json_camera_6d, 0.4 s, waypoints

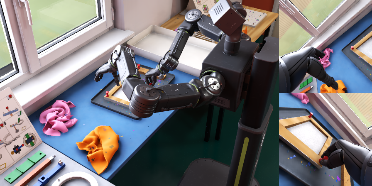R 61 -43 1943, -2 78 62, -87 -33 38, 3, tips 13 30 105, 17 47 105, 4 46 106, -11 39 102, -23 41 92. L -141 -55 1618, 1 79 61, 86 30 -41, 81, tips 13 10 103, 18 -89 104, 3 -90 105, -11 -90 102, -24 -88 86. Base. Camera 1193, -1 -79 -61
{"right": {"position": [0.061, -0.043, 1.943], "rotation": [-0.500, 0.532, -0.684, -0.866, -0.327, 0.379], "gripper": 0.003, "thumb": [0.013, 0.030, 0.105], "index": [0.017, 0.047, 0.105], "middle": [0.004, 0.046, 0.106], "ring": [-0.011, 0.039, 0.102], "little": [-0.023, 0.041, 0.092]}, "left": {"position": [-0.141, -0.055, 1.618], "rotation": [0.503, -0.531, 0.681, 0.864, 0.296, -0.407], "gripper": 0.081, "thumb": [0.013, 0.010, 0.103], "index": [0.018, -0.089, 0.104], "middle": [0.003, -0.090, 0.105], "ring": [-0.011, -0.090, 0.102], "little": [-0.024, -0.088, 0.086]}, "base": [0.000, 0.000, 0.000]}

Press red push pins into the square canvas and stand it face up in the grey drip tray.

{"right": {"position": [0.062, -0.031, 1.953], "rotation": [-0.501, 0.533, -0.682, -0.866, -0.325, 0.381], "gripper": 0.000, "thumb": [0.013, 0.036, 0.103], "index": [0.017, 0.043, 0.104], "middle": [0.003, 0.043, 0.104], "ring": [-0.011, 0.039, 0.102], "little": [-0.023, 0.041, 0.092]}, "left": {"position": [-0.141, -0.055, 1.618], "rotation": [0.504, -0.531, 0.681, 0.864, 0.296, -0.408], "gripper": 0.081, "thumb": [0.013, 0.010, 0.103], "index": [0.018, -0.089, 0.104], "middle": [0.003, -0.090, 0.105], "ring": [-0.011, -0.090, 0.102], "little": [-0.024, -0.088, 0.086]}, "base": [0.000, 0.000, 0.000]}
